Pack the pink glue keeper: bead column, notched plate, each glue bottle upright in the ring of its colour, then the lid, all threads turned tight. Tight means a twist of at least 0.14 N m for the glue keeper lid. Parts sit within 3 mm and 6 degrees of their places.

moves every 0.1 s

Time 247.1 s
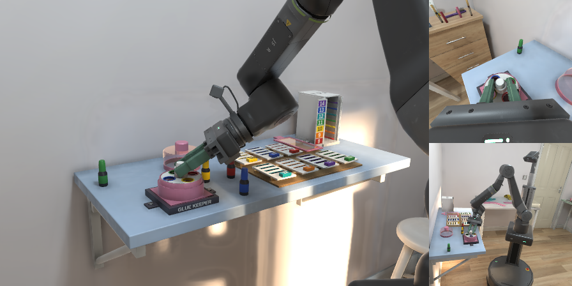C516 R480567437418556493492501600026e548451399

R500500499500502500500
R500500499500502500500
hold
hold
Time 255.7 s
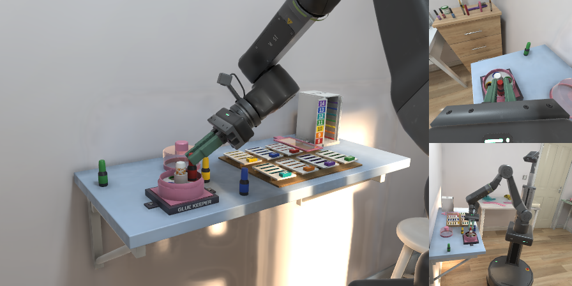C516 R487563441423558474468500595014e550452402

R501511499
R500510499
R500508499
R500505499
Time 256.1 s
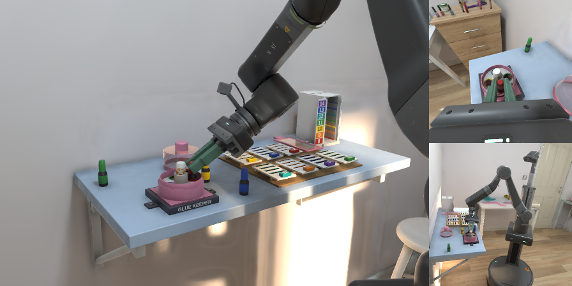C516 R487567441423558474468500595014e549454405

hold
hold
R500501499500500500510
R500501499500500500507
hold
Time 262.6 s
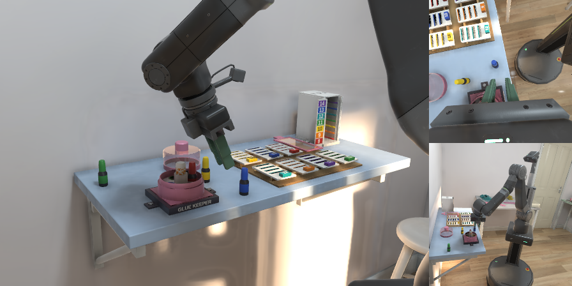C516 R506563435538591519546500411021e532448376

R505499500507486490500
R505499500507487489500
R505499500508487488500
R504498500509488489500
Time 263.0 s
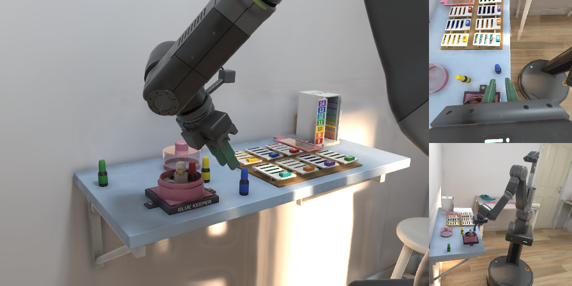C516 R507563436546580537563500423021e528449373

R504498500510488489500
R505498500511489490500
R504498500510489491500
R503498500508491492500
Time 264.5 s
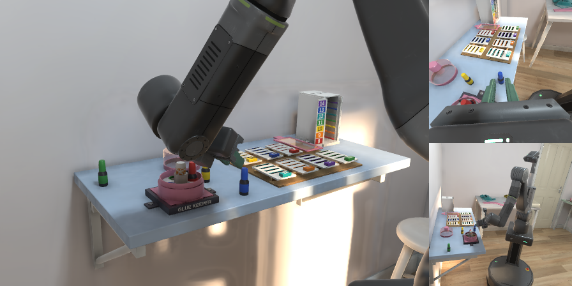C516 R510562436549560564579500439021e523451371

R506506505501499500515
R511512512
R513514515
R512513514
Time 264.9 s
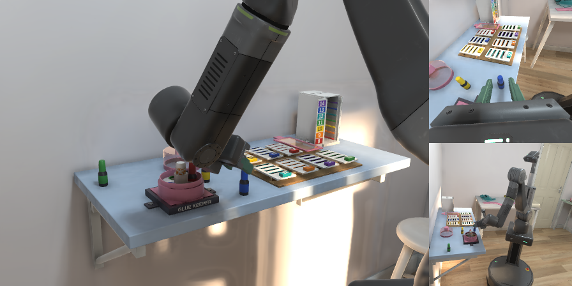C516 R513567441549559565580500440036e522453375

R510511512
R508509509
R505505504
hold
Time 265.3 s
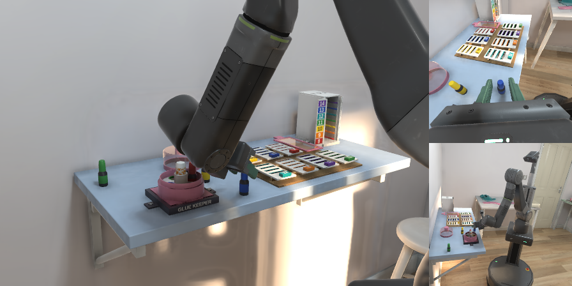C516 R516570445549559565580500440036e521455380

R501499499
hold
R501499499500500500465
hold
hold
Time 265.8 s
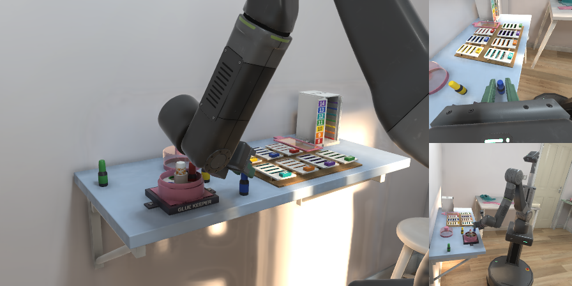C516 R516570445549559565580500440014e521455380

hold
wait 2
R501497499
R501487499
R500475499
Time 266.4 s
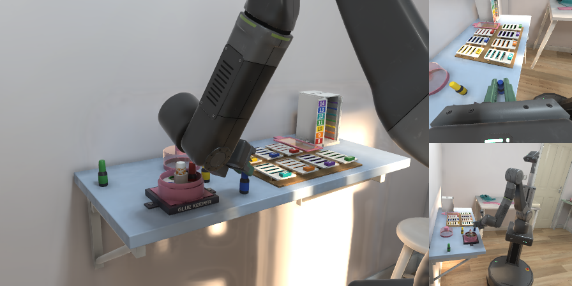C516 R516569445549559564580500440014e522454379

R496466498
R490464497
R478470494
R466477491
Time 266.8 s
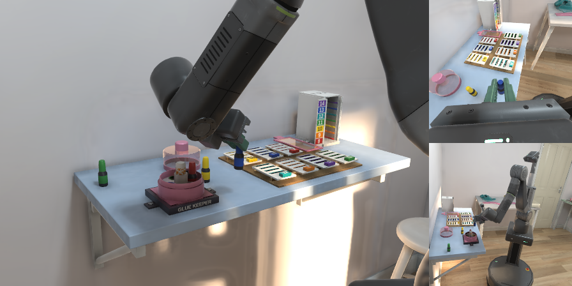C516 R513555444548559564580500440014e529448373

R457482488500499500500
R454484488
R454485488500499500500
R456486489
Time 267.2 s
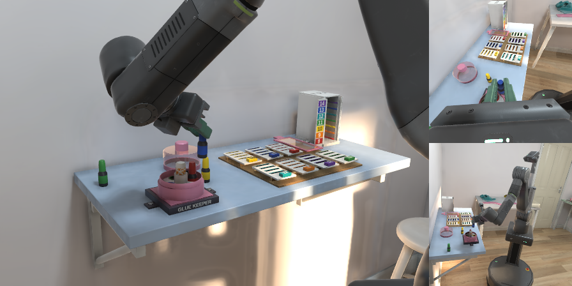C516 R494548439548559565581500441014e523451368

R463491490501499500500
R471498492
R483511495500499500500
R492522497
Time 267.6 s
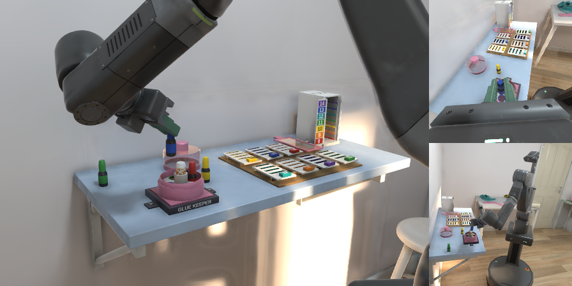C516 R478547435547559566581500442014e515455366

R498523499
R500518499
R501509499
R501503500
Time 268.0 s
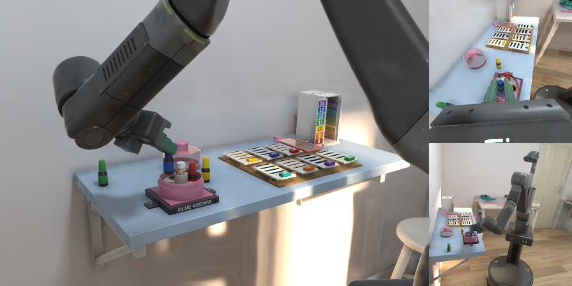C516 R478555435547559566581500442014e511459367

hold
hold
R501507499
R501515499
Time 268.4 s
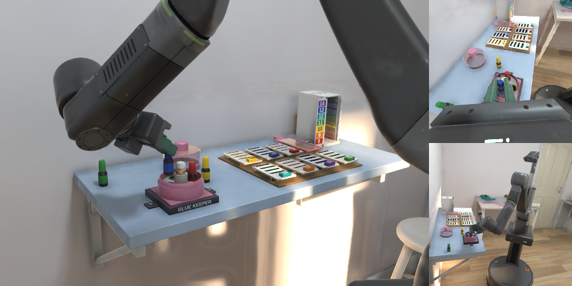C516 R478556435547559566581500442014e510459368

R501516500
R502513500
R502511499500500501500
R501510499
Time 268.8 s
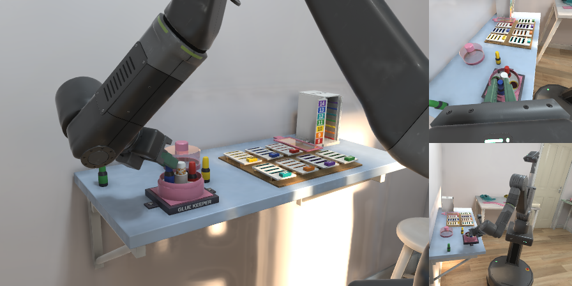C516 R478563435547559566581500442014e507462369

R501509499
R501508499
R501504499
hold
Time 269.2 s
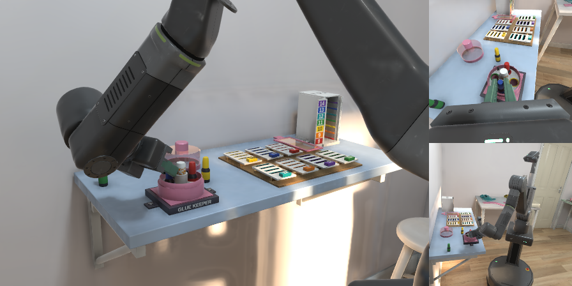C516 R478566435547559566581500442014e505464369

R501500500
hold
R501500500500500500510
R501500499500500500507
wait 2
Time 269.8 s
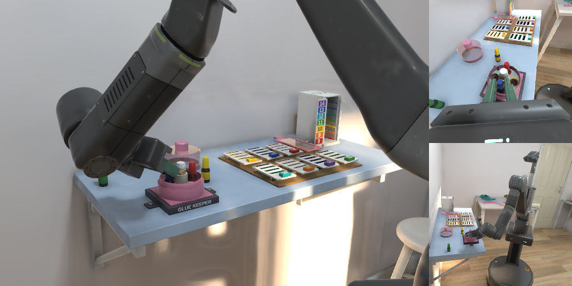C516 R478566435547559566581500442017e505464369

R500497500
R501487500
R501476499
R501474499
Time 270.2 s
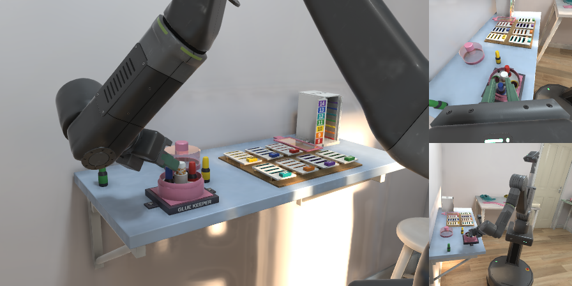C516 R478561435547559566581500442021e508462369

R501480500
R504487504499497501500
R508493508497493502500
R513499513495489504500
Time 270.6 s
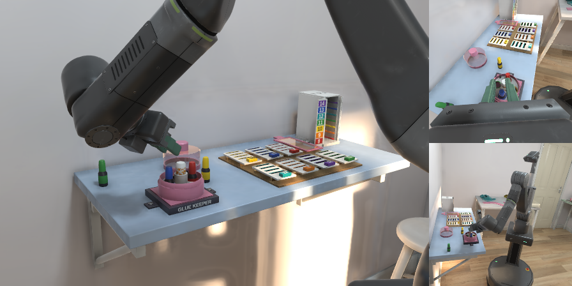C516 R479555437543561566584500446021e514457368

R516503517493487505500
R517504519491485504500
R517505519491484504500
R518505518491484504500
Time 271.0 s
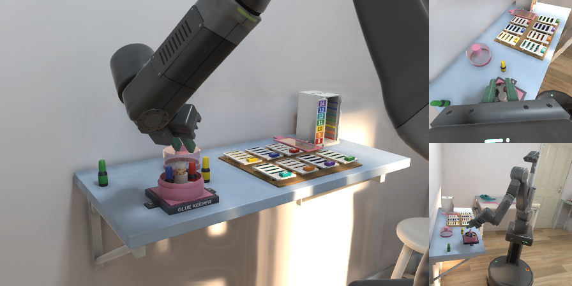C516 R486557445524572565594500465021e525451372

R518504517491484503500
R517503516492485502500
R515503514493487502500
R511502511494490501500
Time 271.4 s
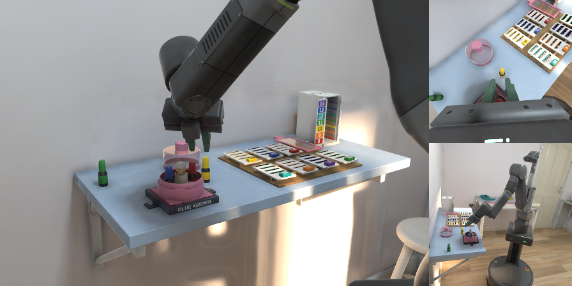C516 R492559453508580559599500487021e535447376

R508501507496493501500
R504500503
hold
hold
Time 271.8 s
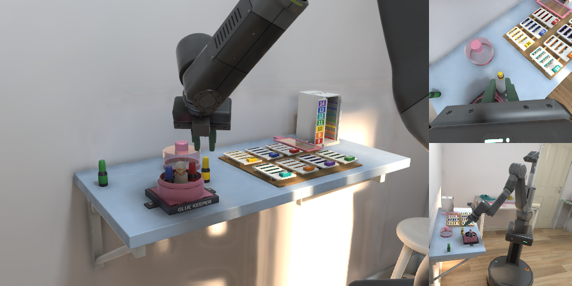C516 R494560455504582557600501493021e537446377

hold
hold
R501508505499500499515
R502516511
R502520514
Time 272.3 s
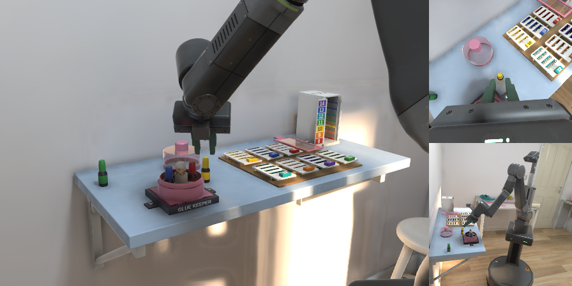C516 R495563457505583556600499493031e535448380

R501519513
R501517511500500500500
R501513508
hold
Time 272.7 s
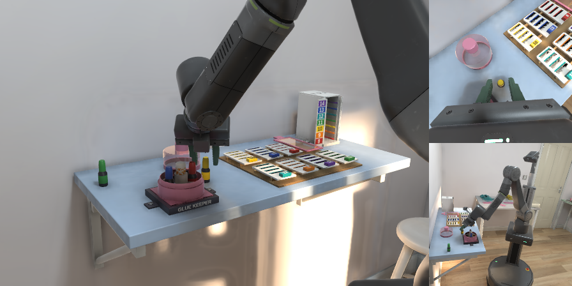C516 R495571463505583556600499493036e531452387

R501501500
hold
hold
R501499499500500500464
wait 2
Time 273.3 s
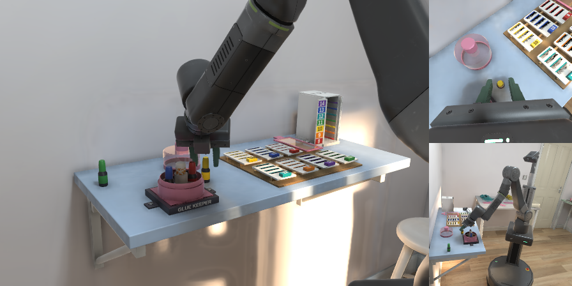C516 R495571463505583556600499493036e531453387

hold
hold
hold
R500494499
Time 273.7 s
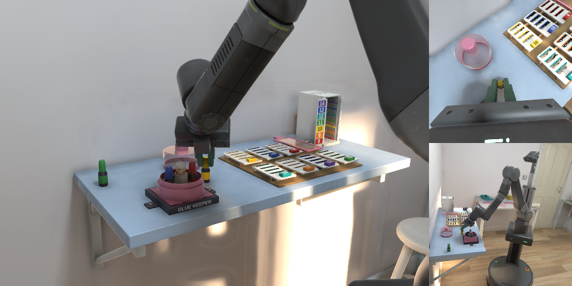C516 R495571463505583556600499493013e531453387

R500484499
R499475493500497500500
R496471483500493500500
R493468473500489500500
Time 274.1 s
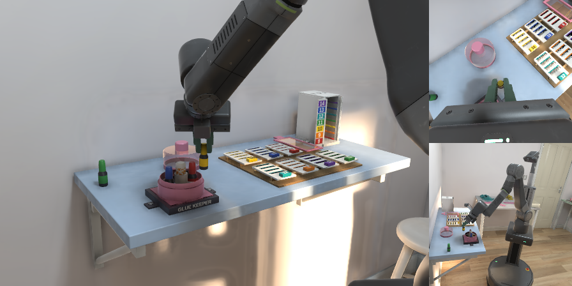C516 R493561458501583556600499500013e535448381

R491465465500486500500
R490465462500484500500
R489467461500483500500
R489475464500484500500
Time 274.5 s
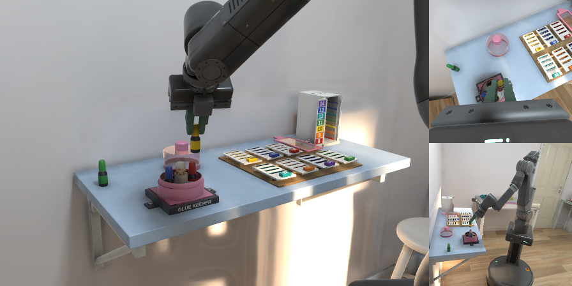C516 R489546442487583555597499524013e548440366

R491487468500486500500
R493505475499490500500
R495521483499493500500
R497527491500496500500
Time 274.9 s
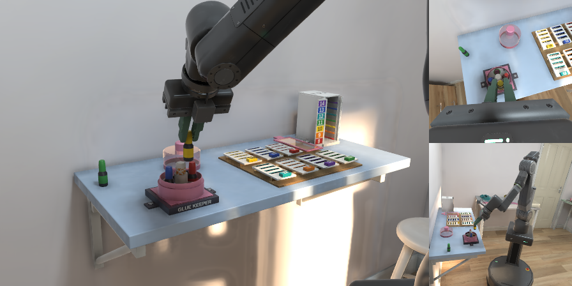C516 R486550433480583552593499537013e551438362

R499524496
R501516498
hold
R501501499
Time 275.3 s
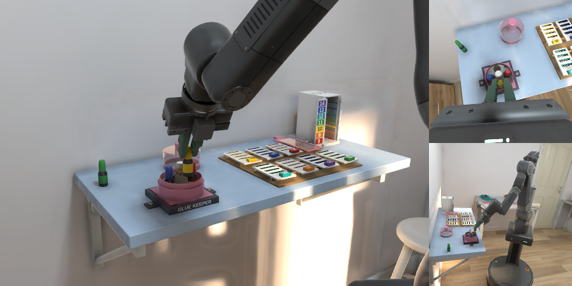C516 R486556432480583552593499538013e546440365

hold
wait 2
R501507501500499500500
R500515501
R500516501
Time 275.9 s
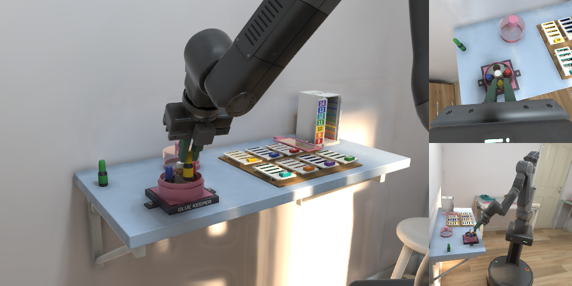C516 R486558432479583552592499538013e544441367

R500513500
R501512499500500501500
R501511499
R500509499
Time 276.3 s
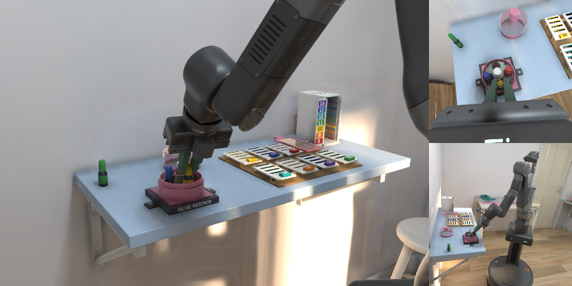C516 R486565432479583552592499538013e541443371

R500508499
R501505499
hold
hold
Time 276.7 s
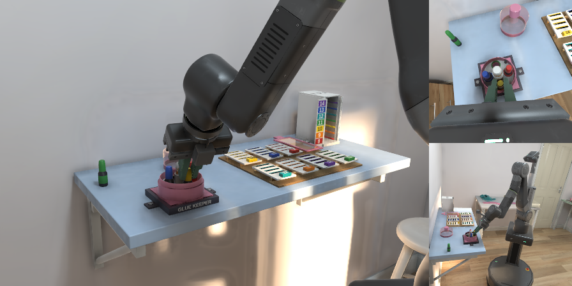C516 R486567433479583552592500538013e539444373

hold
R500500499500500500510
R500500499500500500507
hold
hold
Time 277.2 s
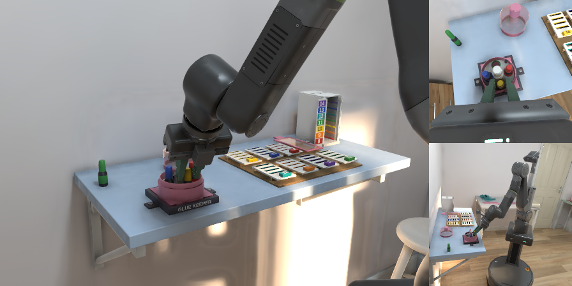C516 R486568432479583552592500538021e539444373

R501493500
R501481500
R501475499
R501477499
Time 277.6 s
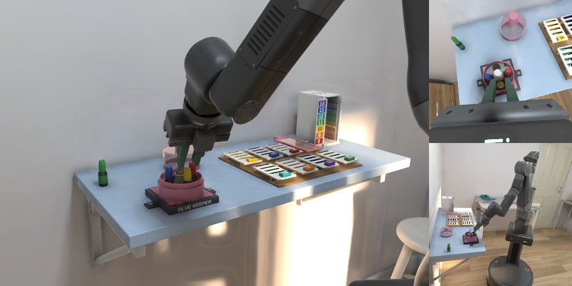C516 R486560433478583552592500539020e543441369

R496483501
R489489504499499499500
R477494508498498499500
R465499513496498499500
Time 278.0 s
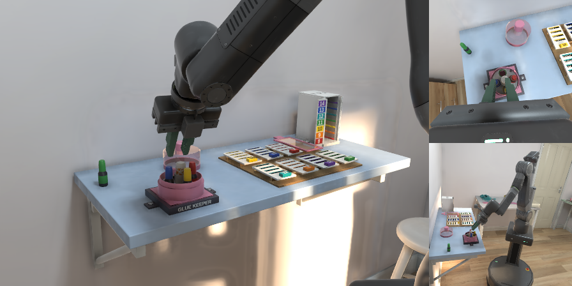C516 R479556435478584550592500540020e543441367

R458502517496498498500
R455503518496498498500
R454503518495498498500
R454503518495498498500
